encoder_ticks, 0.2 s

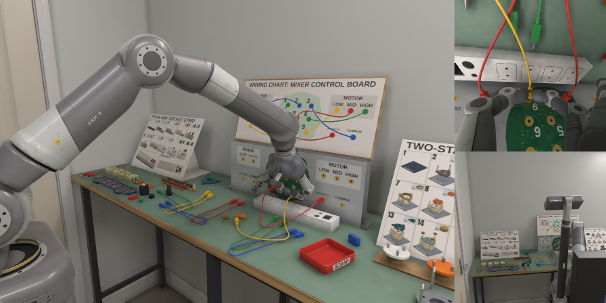R joints 11 43 -1 76 12 46 -140, 822 -93 62, 44 16 -89, -19 98 8, 4, tips 0 -15 159, 30 122 158, 0 12 160, -30 126 155. Torso joints 669. Base. Camera 47 -651 416, 65 73 -22, 75 -66 -1
2178,2536,2036,2912,2183,2575,459,4,0,-15,159,30,122,158,0,12,160,-30,126,155,669,0,0,2048

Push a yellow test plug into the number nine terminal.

2175,2546,2034,2894,2178,2583,463,0,0,-1,149,30,123,158,0,-9,146,-30,127,155,669,0,0,2048
